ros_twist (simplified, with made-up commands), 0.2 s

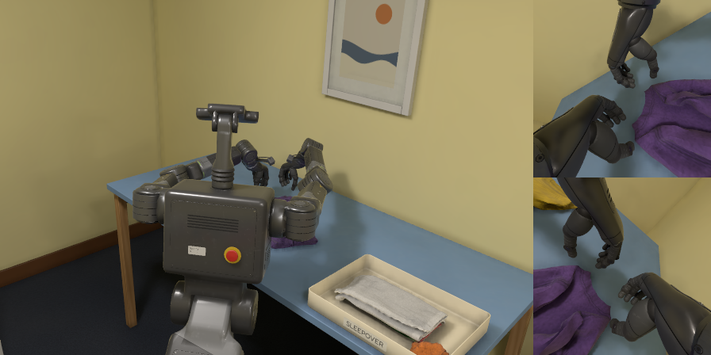R 744 -115 838, 0 0 -100, 62 78 0, 41, tips 15 19 124, 21 75 125, 4 75 125, -13 76 121, -28 77 109. L 689 -4 838, 0 0 -100, -96 29 0, 42, tips 15 -19 124, 21 -75 125, 4 -76 125, -13 -76 122, -28 -78 109. Base. Camera -1213 -326 1721, 91 14 -40, 17 -99 3

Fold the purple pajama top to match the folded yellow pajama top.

right_twist: {linear: {x: 0.002, y: 0.002, z: -0.057}, angular: {x: 0.00, y: 0.00, z: 0.00}}
right_gripper: {position: 0.041}
right_thumb: {thumb_x: 0.000, thumb_y: 0.000, thumb_z: 0.000}
right_index: {index_x: 0.000, index_y: 0.000, index_z: 0.000}
right_middle: {middle_x: 0.000, middle_y: 0.000, middle_z: 0.000}
right_ring: {ring_x: 0.000, ring_y: 0.000, ring_z: 0.000}
right_little: {little_x: 0.000, little_y: 0.000, little_z: 0.000}
left_twist: {linear: {x: 0.002, y: -0.003, z: -0.055}, angular: {x: 0.00, y: 0.00, z: 0.00}}
left_gripper: {position: 0.042}
left_thumb: {thumb_x: 0.000, thumb_y: 0.000, thumb_z: 0.000}
left_index: {index_x: 0.000, index_y: 0.000, index_z: 0.000}
left_middle: {middle_x: 0.000, middle_y: 0.000, middle_z: 0.000}
left_ring: {ring_x: 0.000, ring_y: 0.000, ring_z: 0.000}
left_little: {little_x: 0.000, little_y: 0.000, little_z: 0.000}
cmd_vel: {linear: {x: 0.000, y: 0.000}, angular: {z: 0.00}}
